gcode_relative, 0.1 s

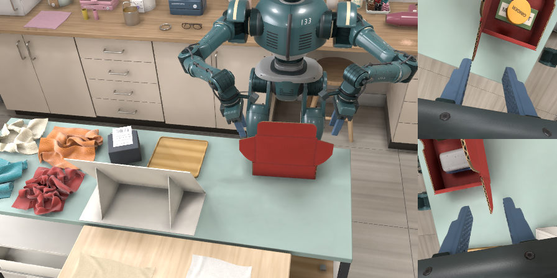R 571 -121 231, -3 29 -96, 100 6 -1, 40. L 530 185 234, 6 -20 -98, -99 -14 -3, 41. Base. Camera 1784 63 1273, -73 -19 -66, -19 98 -6

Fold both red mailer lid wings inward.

T2 G91 G1 X2.9 Y-1.2 Z-0.3 A-0.6 B0.3 C-0.4 S40.5
